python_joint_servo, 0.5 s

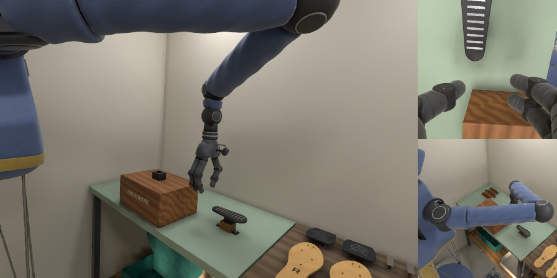R joints 105 53 -120 120 -70 -1 -21, 630 -324 152, -1 1 -100, -100 8 1, 60, tips 0 -42 176, 15 40 178, -15 40 178. Torso joints 780. Base. Camera -38 -796 421, 81 57 -11, 58 -81 7
arm.servo_j([1.834, 0.930, -2.100, 2.094, -1.220, -0.013, -0.367])
arm.gripper.move(0.060)
arm.move_thumb(0.000, -0.042, 0.176)
arm.move_index(0.015, 0.040, 0.178)
arm.move_middle(-0.015, 0.040, 0.178)
torso.move(0.780)
base.move(0.000, 0.000, 0.000)

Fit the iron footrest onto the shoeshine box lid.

arm.servo_j([1.816, 1.041, -2.158, 1.983, -1.181, -0.038, -0.588])
arm.move_middle(-0.015, 0.041, 0.178)
